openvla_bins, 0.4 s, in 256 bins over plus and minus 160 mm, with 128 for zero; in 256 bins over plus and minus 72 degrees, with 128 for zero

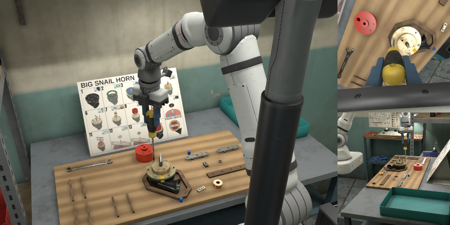R -56 27 1166, 3 87 50, 82 27 -50, 31. Base. Camera 1704, -1 -87 -50

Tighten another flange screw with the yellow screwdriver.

129 132 129 129 127 128 50 128 128 128
